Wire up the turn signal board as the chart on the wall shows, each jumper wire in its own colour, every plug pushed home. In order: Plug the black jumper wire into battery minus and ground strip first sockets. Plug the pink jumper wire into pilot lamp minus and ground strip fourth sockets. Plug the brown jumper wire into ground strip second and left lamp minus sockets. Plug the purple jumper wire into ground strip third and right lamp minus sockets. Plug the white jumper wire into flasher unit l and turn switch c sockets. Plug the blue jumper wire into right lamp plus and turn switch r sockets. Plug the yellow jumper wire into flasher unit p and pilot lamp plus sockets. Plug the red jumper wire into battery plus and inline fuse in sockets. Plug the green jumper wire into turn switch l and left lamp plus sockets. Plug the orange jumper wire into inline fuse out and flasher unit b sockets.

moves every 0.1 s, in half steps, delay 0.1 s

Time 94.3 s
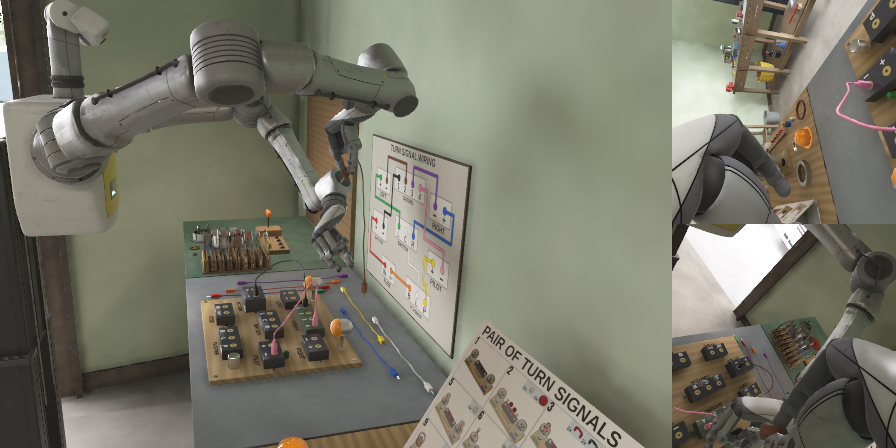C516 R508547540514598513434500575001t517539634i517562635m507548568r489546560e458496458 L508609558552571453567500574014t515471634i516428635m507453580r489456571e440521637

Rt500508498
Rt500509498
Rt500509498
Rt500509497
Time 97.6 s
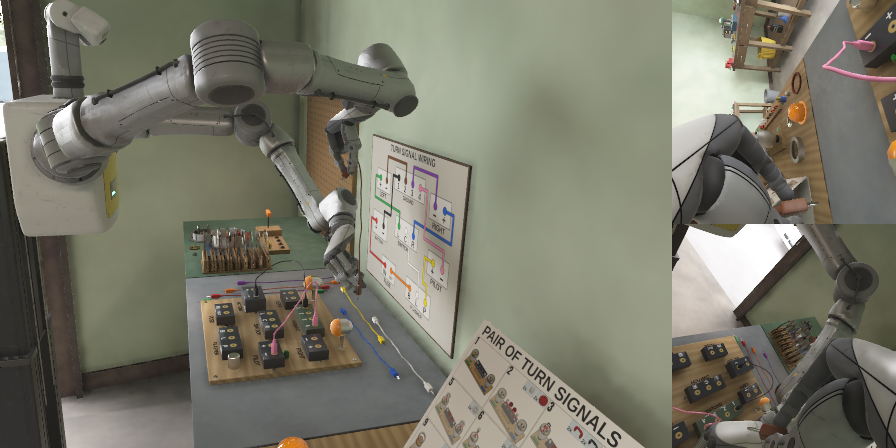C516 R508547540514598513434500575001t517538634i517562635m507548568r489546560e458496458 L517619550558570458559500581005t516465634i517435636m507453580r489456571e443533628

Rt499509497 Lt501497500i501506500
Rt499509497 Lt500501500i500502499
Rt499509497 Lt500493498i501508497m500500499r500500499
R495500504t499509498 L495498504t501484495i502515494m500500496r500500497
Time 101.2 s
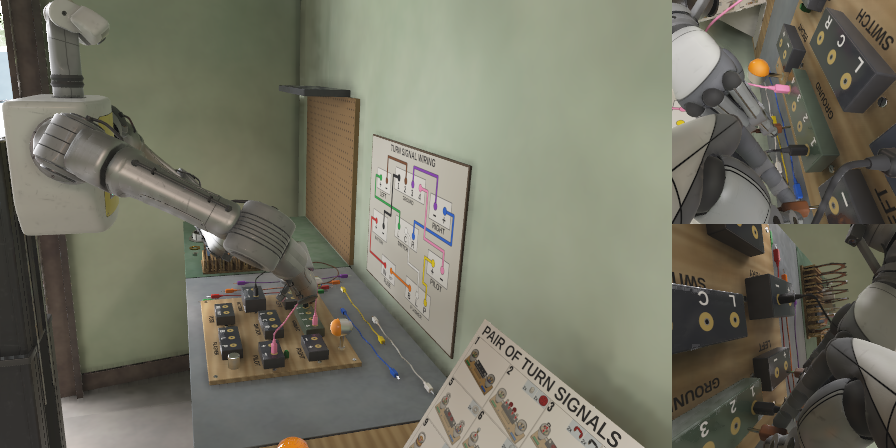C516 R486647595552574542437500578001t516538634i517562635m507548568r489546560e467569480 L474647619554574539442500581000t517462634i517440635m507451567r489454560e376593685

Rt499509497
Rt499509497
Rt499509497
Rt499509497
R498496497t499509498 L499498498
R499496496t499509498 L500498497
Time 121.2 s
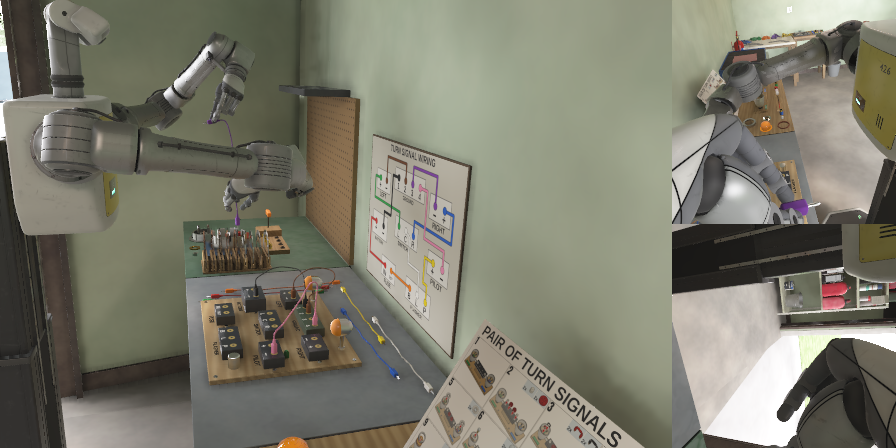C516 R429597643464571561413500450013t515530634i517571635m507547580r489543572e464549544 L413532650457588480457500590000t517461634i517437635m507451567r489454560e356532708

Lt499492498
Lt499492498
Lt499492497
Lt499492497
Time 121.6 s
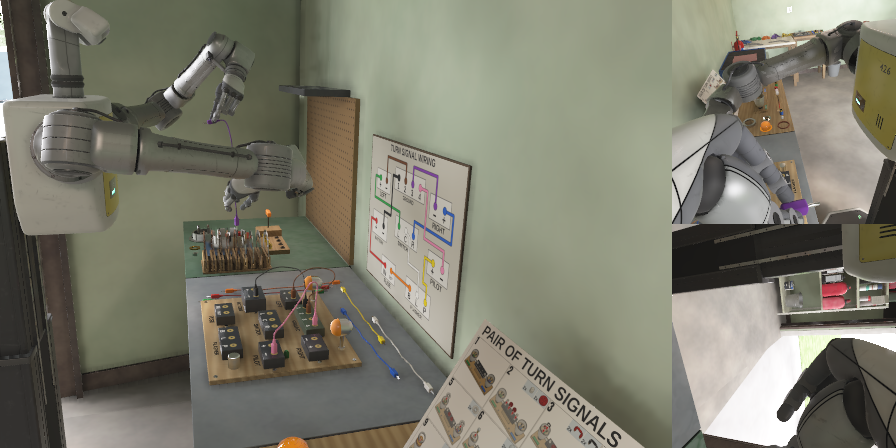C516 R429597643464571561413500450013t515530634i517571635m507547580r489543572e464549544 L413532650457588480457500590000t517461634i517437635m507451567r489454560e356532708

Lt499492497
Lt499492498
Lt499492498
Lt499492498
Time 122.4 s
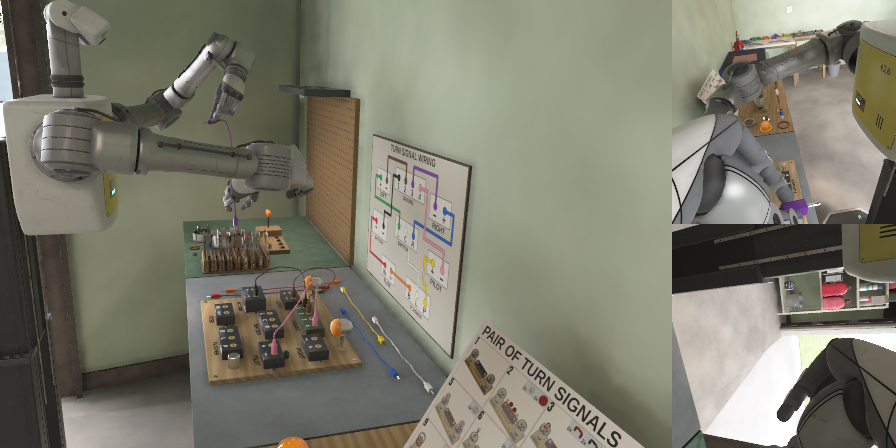C516 R429597643464571561413500450013t515530634i517571635m507547580r489543572e464549544 L413532650457588480457500590000t517461634i517437635m507451567r489454560e356532708

R499500498 Lt499492498
R499508506500498500500 Lt499492498
R498518514 Lt499491497
R495530524500498500500 Lt499491497
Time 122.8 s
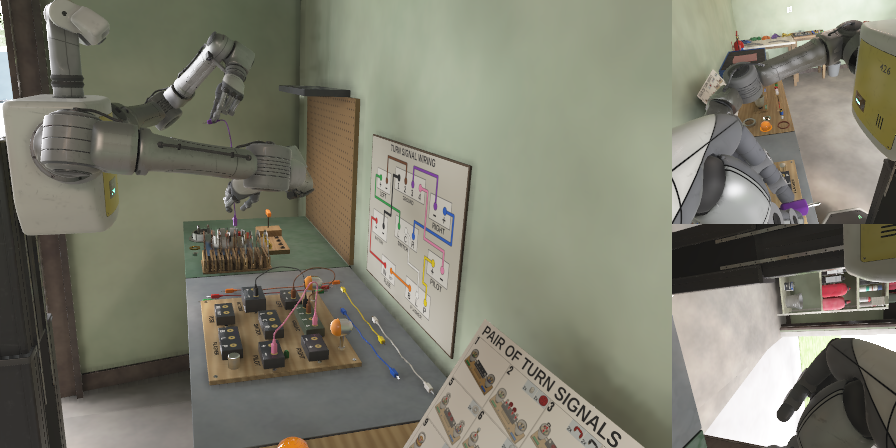C516 R430599645464571561414499449013t515530634i517571635m507547580r489543572e462550546 L413532649457588480457500590000t517461634i517437635m507451567r489454560e356532708

R493534528 Lt499492497
R489534528 Lt499492498
R485528523 Lt499492498
R483522517 L496498495t499492498
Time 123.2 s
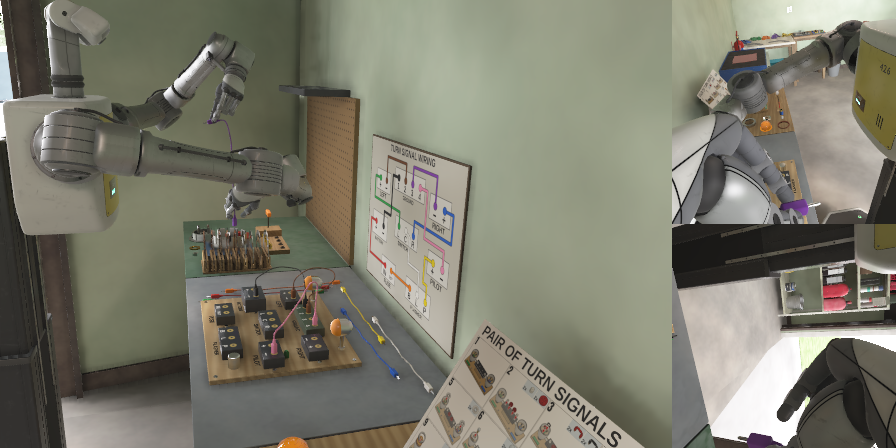C516 R428607651463571560414499448013t515530634i517571635m507547580r489543572e457555554 L413532650457588480457500590000t517461634i517437635m507451567r489454560e356532708

R487516512t501503500i500499500e481502529 Lt499491497
R492510506t501506500i500496500e487496522 Lt499491497
R497504502e491498514 Lt499492497
R497502500t501504500i500496500e493502510 Lt499492497
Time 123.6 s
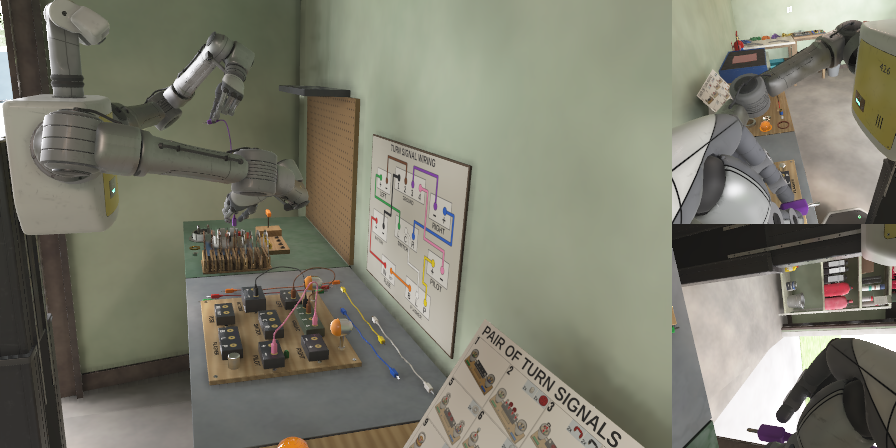C516 R426610654463571560414499449007t516535634i517568635m507547580r489543572e454555557 L413532650457588480457500590000t517461634i517437635m507451567r489454560e356532708

Rt500504500i500496500 Lt499492498
R498496497500498500500i500496500 Lt499492498
Rt500504500i500496500 Lt499492498
Rt501504500i501496500 Lt499491497
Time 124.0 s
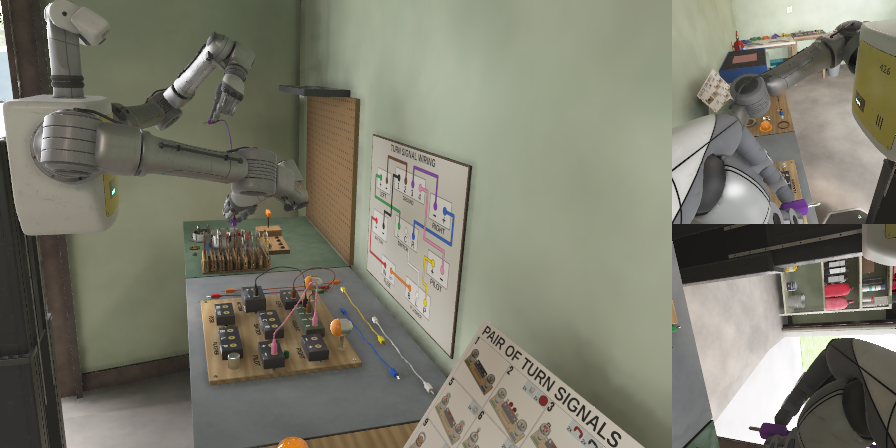C516 R426610654463571560415499448002t516538634i517564636m507547580r489543572e454555557 L413532650457588480457500590000t517461634i517437635m507451567r489454560e356532708

Rt501505498i501495498m500500499r500500499 Lt499491497
Rt501512496i502488496m500500497r500500497 Lt499491497
Rt502519493i503482493m500500496 Lt499492497
R498498494t502519493i503482493r500500497 Lt499492497
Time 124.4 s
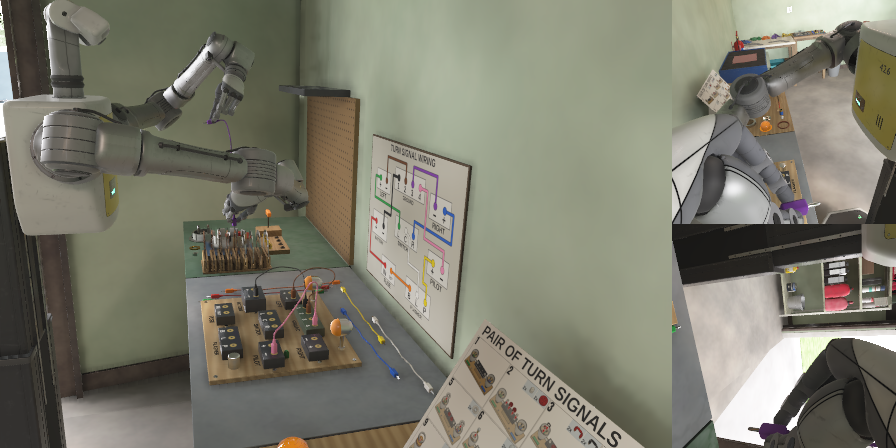C516 R426610654463571560415499448000t517539634i517562635m507548578r489544569e454555557 L413532650457588480457500590000t517461634i517437635m507451567r489454560e356532708

Rt502519493i503482493m500500497r500500497 Lt499492498
Rt502519493m500500497r500500497 Lt499492498
Rt502519493m500500497r500500497 Lt499492498
Rt502519493m500500497r500501497 Lt499491497
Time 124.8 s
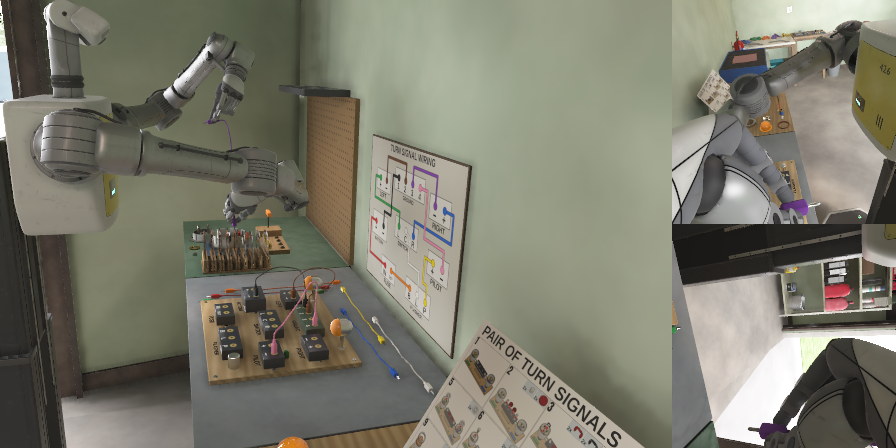C516 R426610654463571560415499448000t517540634i518562635m507548574r489544565e454555557 L413532650457588480457500590000t517461634i517437635m507451567r489454560e356532708

Rt502519493m500500497r500501497 Lt499491497
R502498489502504499500t502519493m500500497r500501497 L504504492500500497500t499491497
R509498478502508499500t502519493m500500497r500501497 L512512486502502493500t499492497
R518496464500516500500t502519493m500500497 L524526475505502489500t499492497
R527496453498522501500t502519493m500501497r500501498 L534536468507502485500t499492498
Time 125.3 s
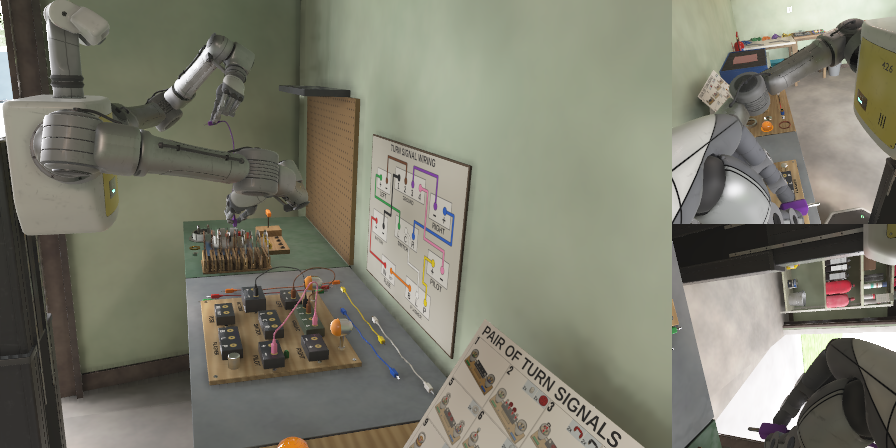C516 R428610652466571562413500451000t517540634i518562635m507548570r489545561e459554551 L415534648460589481457500590000t517461634i517437635m507451567r489454560e359534708

R535498437500528500500t502519493r500501499 L545550460509504481500t499491497
R543498426500534500500t502519493 L553560451511504477500t500489497i502510497
R548496420500538500500t502519493 L560566446511504475500t500486495i502513496
R547496418498538501500t502519493 L561568445511504472500t500485495i503515495
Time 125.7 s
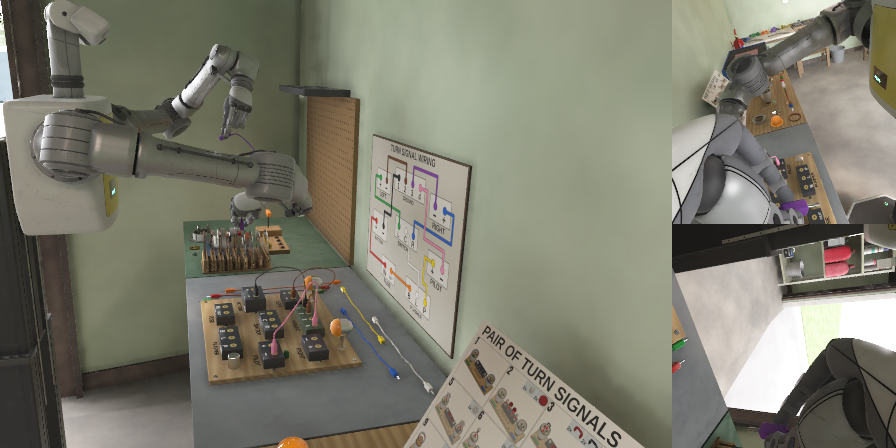C516 R436610639480571567404500472000t517540634i518562635m507549568r489546560e470553529 L426546640471595487460500591000t517460634i517437635m507451567r489454560e368542706

R547498418498538501500t502519493 L561570448511506472500t500483494i503517494
R548498420498538501500t502519493 L561570448511506472500t500481493i503518493
R548496420500538500500t502519493 L561570448511504472500t500481493
R548498420500538500500t502519493 L561572448510504470500t500482493
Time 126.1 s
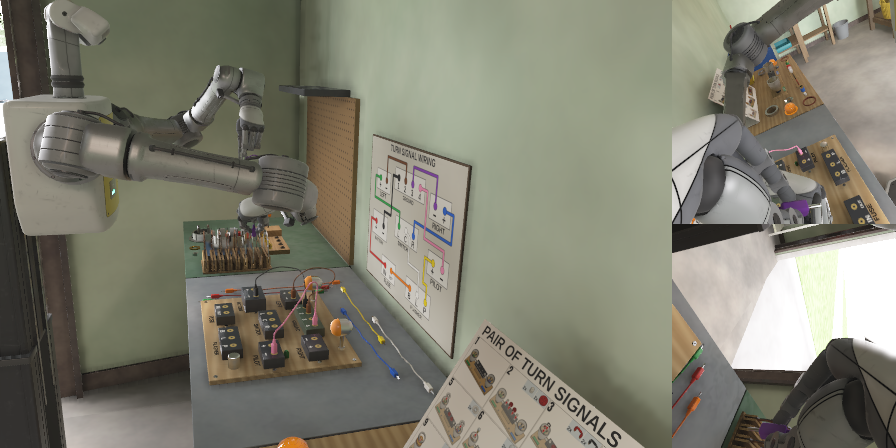C516 R448609623500572570400500500000t517540634i518562635m507549568r489546560e474551505 L440561630489599496463500593000t517460634i518437635m507452567r489454560e378553702

R548498420498538501500t502519493 L561572448510504470500t500482493
R548498423498538501500t502519493 L563572447510504470500t500482493
R548498423498538501500t502519493 L563572447510504470500t500482493
R548498423498540501500t502519493 L561574448510504470500t500482493
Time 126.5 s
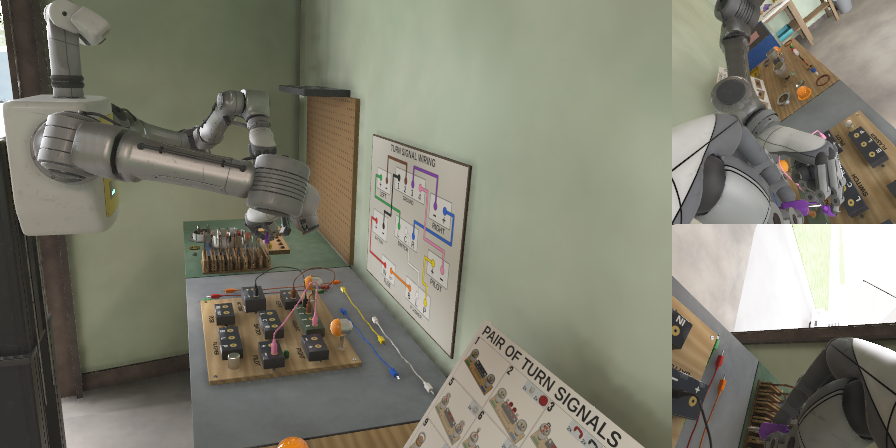C516 R459609606519572566404499528000t517540634i518562635m507549568r489546560e474547484 L454576620509600503466500594000t517460634i518437635m507452567r489454560e387565695

R549496422499540498500t502519493 L561574448510506470500t500482493
R548496423499538498500t502519493 L561574448510506470500t500482493
R549496425498538501500t502519493 L562574449510504470500t500482493
R549498425498540501500t502519493 L561576451509504471500t501482493
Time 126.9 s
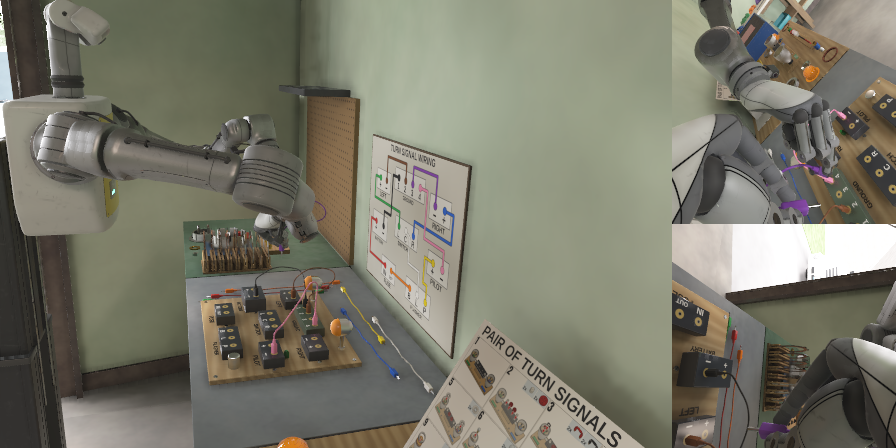C516 R470609590537573558416500554000t517540634i518562635m507549568r489546560e470540467 L468592610528595509470500595000t517460634i518437635m507452567r489454560e393578686

R549498425498540501500t502519493 L562576452509504471500t501482493
R548498427500540500500t502519493 L562576452508504470500t501482493
R548498427500538500500t502519493 L562576452508504470500t501482493
R547500428497538500500t502519493 L562576452508506470500t501482493
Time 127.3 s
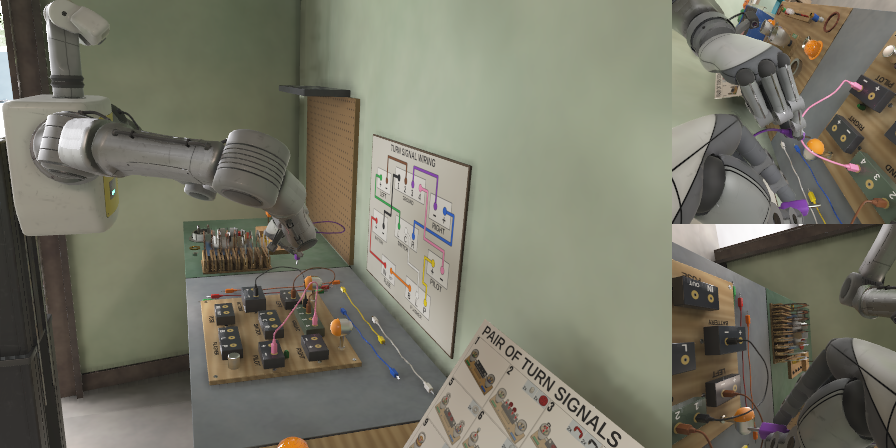C516 R481609574551574544435499576000t517540634i518562635m507549568r489546560e465533455 L482607599547588513473500596000t517460634i518437635m507452567r489454560e396591674

R543506434497536500500t502519493 L552574457507506472500t501482493
R539514444498532501500t502519493 L542570462507504475500t501482493
R526528458500524500500t502519493 L528566470506502481500t501482493
R516542471499516498500t502519493 L515562477505502486500t501482493
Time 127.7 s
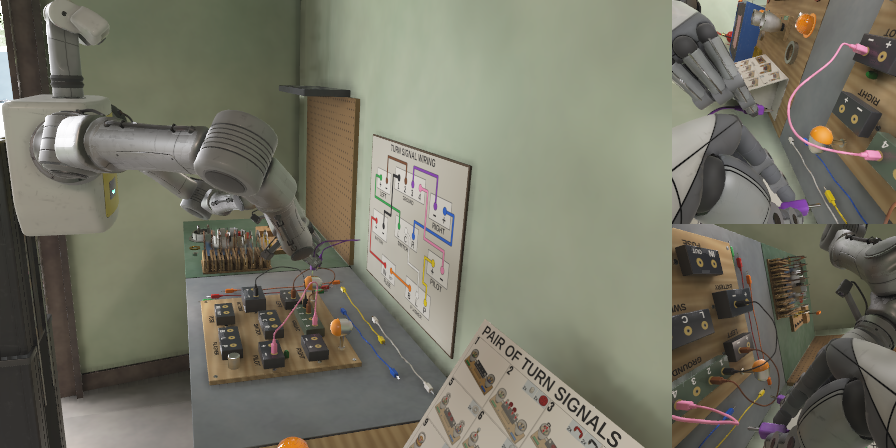C516 R491611560559574530455499589000t517540634i518562635m507549568r489546560e462529450 L494621590561577515477500597000t517460634i518437635m507452567r489454560e396601663

R507558482499508498500 L499556486t501482493
R499566496500504500500 L488552491499500496500t501484494i502517493
R494572502 L484548495t500490497i501511496
R494572502 L481548494t500493498i501508498
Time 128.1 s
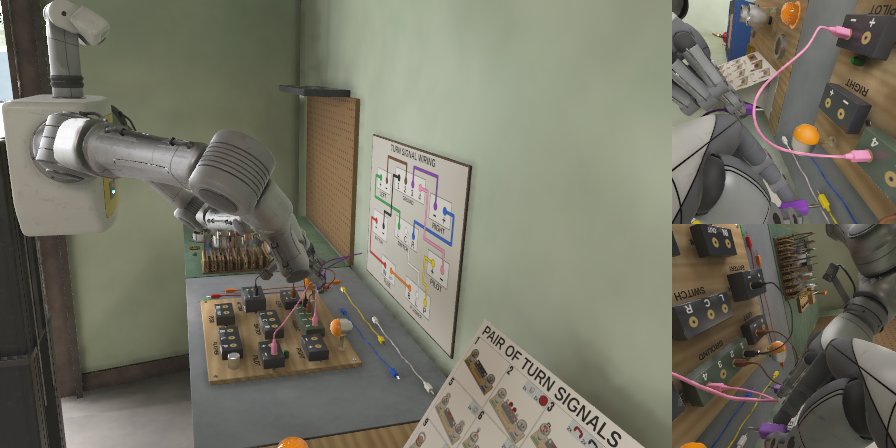C516 R492624557561574527460499592000t517540634i518562635m507549568r489546560e461541449 L494633587565574515477500597000t517460634i517437635m507452567r489454560e391608659

R493574500499500498500t502519493i503481493 L481546494t500493498
R493572500t502519493 L481546494t500492497
R492562503t502519493 L482540496t500492498i501508497
R494552502t502520493i503481492 L485532496t500492498
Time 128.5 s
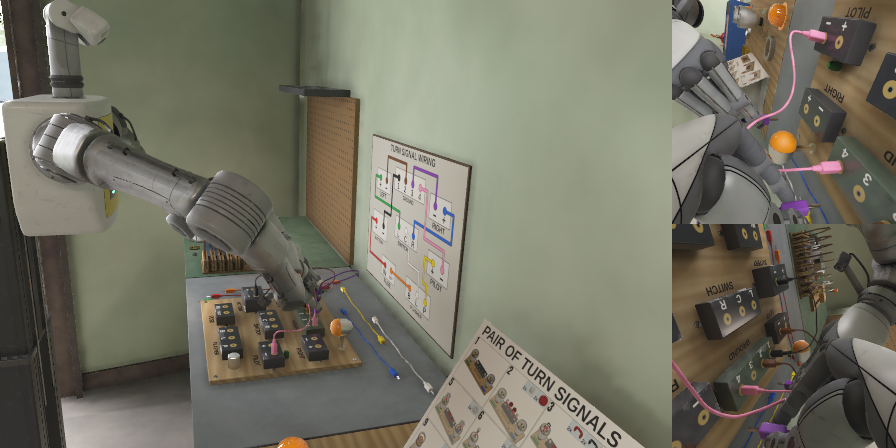C516 R492639557561574526460500592000t517540634i517562635m507549568r489546560e459556450 L491643586565574515477500597000t517460634i517437636m507452567r489454560e386612657

R496538501t502520493 L489522498t500492498
R497526500t502520493 L492516499t500492497
R496512501t502520492 L494508499t500492497
Rt502520492 Lt500492497
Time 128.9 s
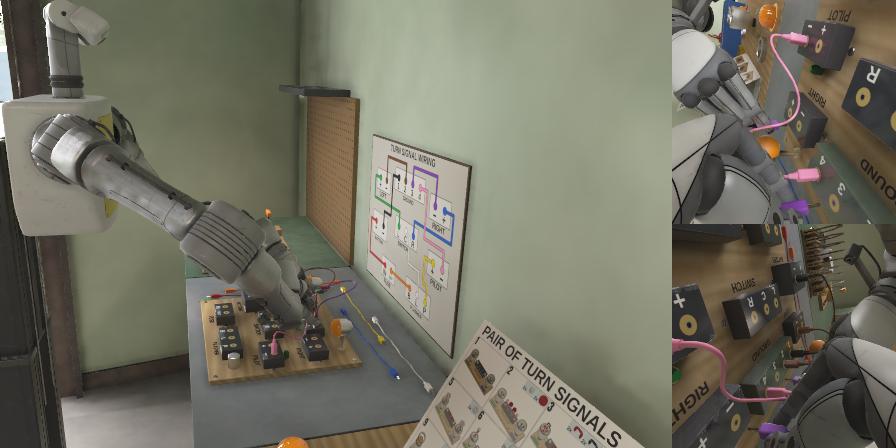C516 R492647557561574526460500592000t517540634i517562635m507549568r489546560e457563450 L489647585565574515477500597000t517461634i517437635m507452567r489454560e384614656

Rt502520492 Lt500492498
Rt502520492 Lt500492498
Rt502520492 Lt500492498
Rt502520492 Lt500492497
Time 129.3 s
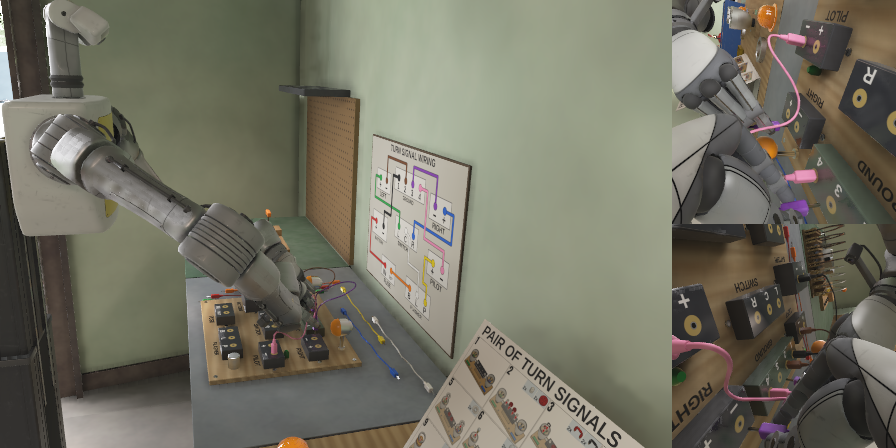C516 R491647557562574527460500592000t517540634i517562635m507549568r489546560e457563450 L489648585565574515477500597000t517461634i517437635m507452567r489454560e384614656

R497498502t502520492 Lt500492497
R498498507t502520493 L498498504t500492497
Rt502520493 L496498505t500492498
Rt502520492 Lt500492498
